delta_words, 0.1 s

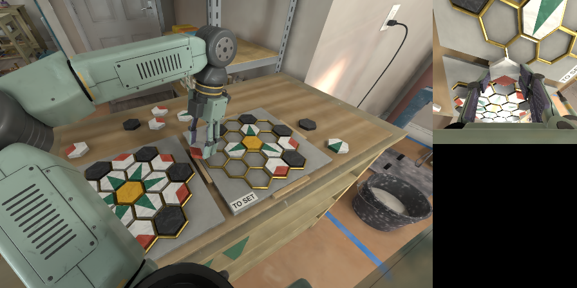R -43 338 355, -16 97 -16, 74 1 -67, 57. Base. Head -26 43. Camera 418, 0 69 73, 100 0 0

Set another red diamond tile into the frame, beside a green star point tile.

R right 53 down 6 near 16 ccw 5 close 8 B500500500 E501500
